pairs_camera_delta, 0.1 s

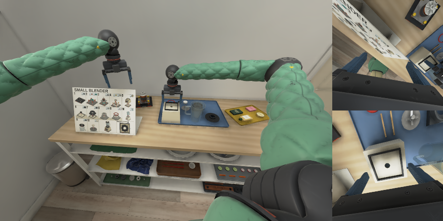R 40 -64 792, 0 79 61, 100 4 -6, 110. L -265 -156 638, 0 79 61, 91 -26 34, 110. Base. Camera 591, 0 -79 -62

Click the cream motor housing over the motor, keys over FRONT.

R: position x=+0 y=+14 z=+10 rotation rx=+0.1 ry=+0.0 rz=+0.0 | L: position x=+0 y=+0 z=+0 | base forward=+0 left=+0 turn_left=+0.0
